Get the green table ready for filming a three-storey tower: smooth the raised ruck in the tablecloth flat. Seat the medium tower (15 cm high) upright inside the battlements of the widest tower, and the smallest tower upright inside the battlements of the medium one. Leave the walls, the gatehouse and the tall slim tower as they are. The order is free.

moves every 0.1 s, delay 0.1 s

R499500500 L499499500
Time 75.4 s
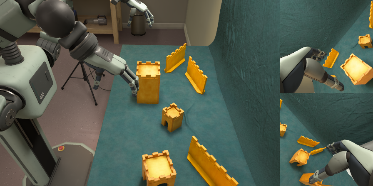C542 R483584347500600499600500491080t513490603i518589604m503590605r489590602e396561343 L498598474500600499400500509080t513510603i518411604m503411605r489410602e417568502

Rt500499500i500502500
Rt500493497i500508496m500505498r500502499
R498499500t499486493i500516491m500512493r500508496
Rt500482488i500518488m500515490r500515491
Rt499485489i500516488m500514490r500517489
Rt499491492i500511491m500511492r500511492
Rt500496495i500507492m500507494r500507494
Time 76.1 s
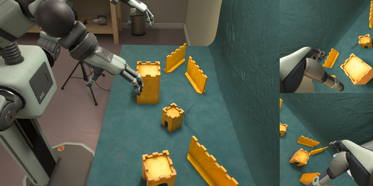C542 R483584347500600499600500491080t512473594i518605596m503604596r489603595e396561343 L498598474500600499400500509080t513510603i518411604m503411605r489410602e417568502

Ri500502497r500504496
hold
R501504500
R504511499500499500500
R508523498500497500500
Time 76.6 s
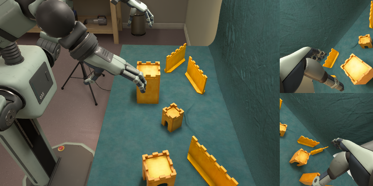C542 R483584347500600499600500491080t512469589i518610590m503611591r489611588e397561342 L498598474500600499400500509080t513510603i518411604m503411605r489410602e417568502

R512534497500496501500
R515543497500495501500
R518548497501494501500
R519550497501493501500
R518550497500492501500
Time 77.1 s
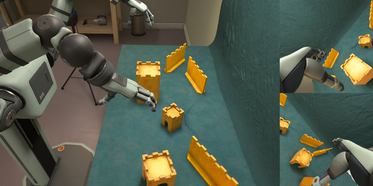C542 R490603346499600499600501499080t512469589i518610590m503611591r489611588e401567332 L498598474500600499400500509080t513510603i518411604m503411605r489410602e417568502

R518551497500492501500
R518551497500492501500
R518551497500492501500
R518551497500493501500
R517551496500494501500e524527491
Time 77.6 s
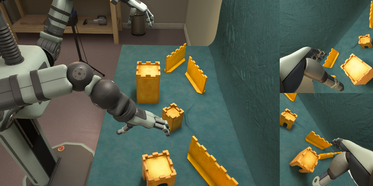C542 R501630344496600499599504514080t512469589i518610590m503611591r489611588e411577324 L498598474500600499400500509080t513510603i518411604m503411605r489410602e417568502

R517550497500494500500e524527493
R515548497501496500500 L498500500
R513543498
R509534498
R505524499
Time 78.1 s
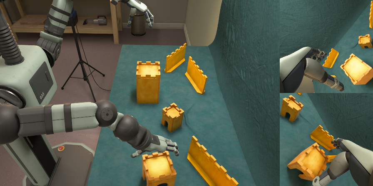C542 R510656343494600499597506522080t512469589i518610590m503611591r489611588e422590322 L498598474500600499400500508080t513510603i518411604m503411605r489410602e416568502

R502513500
hold
hold
hold
hold
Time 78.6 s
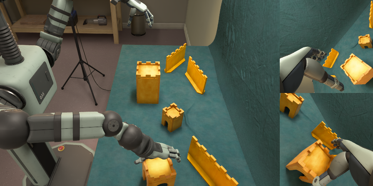C542 R512663342495600499597505522080t512469589i518610590m503611591r489611588e424593321 L498598474500600499400500509080t513510603i518411604m503411605r489410602e416568502

hold
R498498501
hold
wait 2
R501505500t500502502i500497502m500498502r500498502
R502512500t500505504i500494504m500495504r500495504
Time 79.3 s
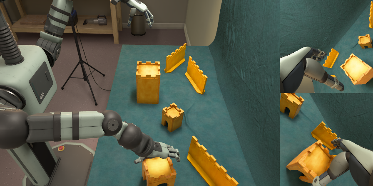C542 R512663343495600499597505522080t512469589i518610590m503611591r489611588e424593321 L498598474500600499400500509080t513510603i518411604m503411605r489410602e416568502

R502516500t500504504i500495504r500495504
R501516500i500496504m500495504r500495504
R501515500t500502502i500497503m500496504r500495503
R499513501i500497502m500496503
Rt500502502
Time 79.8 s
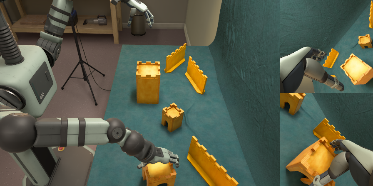C542 R513672343495600499597505522080t512474593i518603595m503604596r489604593e427597322 L498598474500600499400500509080t513510603i518411604m503411605r489410602e416568502

R499502500t500503502i500499501
Rt500504502i500496502m500498501
Rt500500499i500500501m500500501
Rt500502501m500499501r500499502
R498499500t500504503m500496503r500497503
Rt500501502i500499500m500495504r500496503
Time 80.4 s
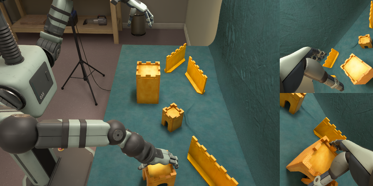C542 R513673343495600499597505522080t512476595i518602597m503602598r489602594e427597321 L498598474500600499400500509080t513510603i518411604m503411605r489410602e416568502

Rt500496497m500495503r500494504
Rm500494503r500494503
Rt500497498i500498501m500498501r500495503
Rt500509505i500494503m500496501
Rt501518509i500489505m500494501
